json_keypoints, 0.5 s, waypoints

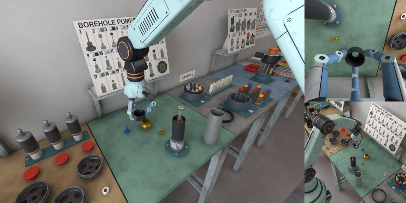R 499 94 977, 1 0 -100, 49 87 1, 48, tips 0 -32 147, 28 15 146, -27 16 148. Base. Camera 75 308 1336, 70 -46 -55, -57 -82 -3
{"arm": {"points": [497.0, 93.7, 1097.1, 481.8, 64.2, 976.9, 515.3, 123.4, 977.3], "thumb": [0.0, -32.2, 146.7], "index": [28.4, 15.2, 145.6], "middle": [-27.2, 16.1, 148.0]}, "base": [0.0, 0.0, 0.000]}

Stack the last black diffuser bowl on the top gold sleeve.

{"arm": {"points": [383.9, -18.0, 1173.0, 371.0, -41.6, 1053.1, 397.3, 4.7, 1053.0], "thumb": [0.0, -30.7, 146.5], "index": [26.1, 13.1, 144.8], "middle": [-25.5, 15.1, 147.7]}, "base": [-0.1, 0.0, 0.000]}
